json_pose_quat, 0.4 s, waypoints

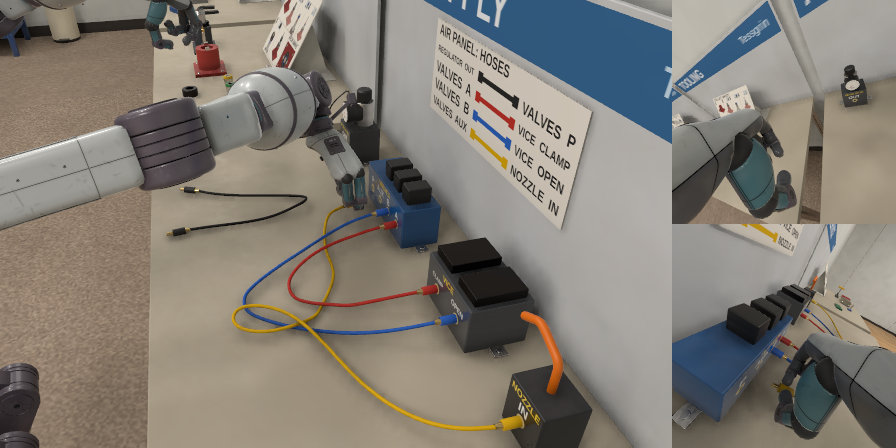R 936 -66 30, 14 -3 -99, -1 -100 3, 0, tips 24 43 134, 27 71 136, 9 56 79. L 677 377 282, 0 0 -100, -90 -44 0, 13, tips 24 -35 133, 26 -82 135, 8 -54 93. Base. Camera 515 -1001 678, 31 76 -56, 92 -38 -1
{"right": {"position": [0.936, -0.066, 0.030], "rotation": [0.017, 0.997, -0.004, 0.070], "gripper": 0.000, "thumb": [0.024, 0.043, 0.134], "index": [0.027, 0.071, 0.136], "middle": [0.009, 0.056, 0.079]}, "left": {"position": [0.677, 0.377, 0.282], "rotation": [0.000, 0.849, -0.529, 0.003], "gripper": 0.013, "thumb": [0.024, -0.035, 0.133], "index": [0.026, -0.082, 0.135], "middle": [0.008, -0.054, 0.093]}, "base": [0.000, 0.000, 0.000]}

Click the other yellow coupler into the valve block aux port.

{"right": {"position": [0.924, -0.054, 0.027], "rotation": [-0.002, 0.988, 0.135, 0.080], "thumb": [0.027, 0.059, 0.126], "index": [0.031, 0.054, 0.126]}, "left": {"thumb": [0.024, -0.034, 0.134], "index": [0.026, -0.082, 0.136]}}
